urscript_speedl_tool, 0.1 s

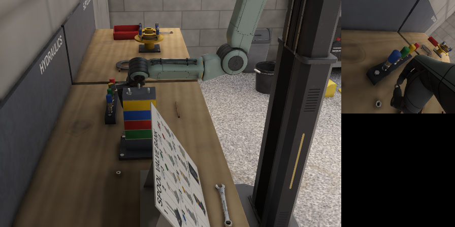R -180 687 1207, 0 100 0, -42 0 91, 3, tips 22 39 129, 24 69 131, 8 54 77, -14 51 68. Base. Camera 733, 0 50 87, 100 -1 0

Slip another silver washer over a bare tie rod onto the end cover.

speedl(in_tool([0.000, 0.000, 0.000, 0.00, 0.00, 0.00]), a=5)
rq_move(255)
set_thumb([0.000, 0.000, 0.000])
set_index([0.000, 0.000, 0.000])
set_middle([0.000, 0.000, 0.000])
set_ring([0.000, -0.001, -0.009])
set_base([0.000, 0.000, 0.00])
